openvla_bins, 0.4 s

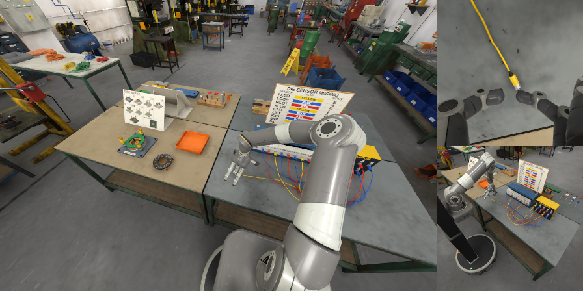R 144 157 964, 0 67 75, -62 59 -53, 18, tips 0 -21 158, 30 119 162, 0 20 160, -30 124 157. Base. Camera 889, 0 -67 -74

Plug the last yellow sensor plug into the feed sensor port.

131 137 134 128 129 129 36 128 126 128 128 128 128 128 130 128 128 128 128 128 128 128
